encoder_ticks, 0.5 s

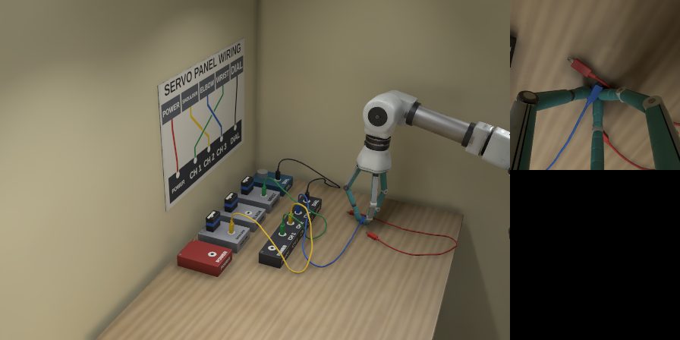R joints -43 75 69 87 -96 98 -1, 402 -650 774, 5 3 -100, -96 27 -4, 9, tips 0 -13 200, 6 8 201, -5 8 202. Torso joints 170. Base. Camera 394 702 1587, 19 -87 -46, -98 -22 1
1560,2901,2835,3035,952,3162,2033,9,0,-13,200,6,8,201,-5,8,202,170,0,0,2048

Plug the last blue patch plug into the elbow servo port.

1576,2902,2814,2994,1029,3164,2010,0,0,-8,200,5,5,201,-5,4,201,170,0,0,2048
